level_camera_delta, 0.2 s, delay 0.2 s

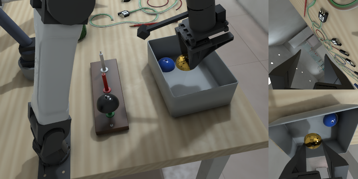R 109 411 461, 21 98 4, -24 1 97, 52. L -111 388 890, 95 32 3, -24 64 73, 75. Camera 498, -5 75 66, 100 7 0

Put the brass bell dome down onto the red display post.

R428462491500500499490
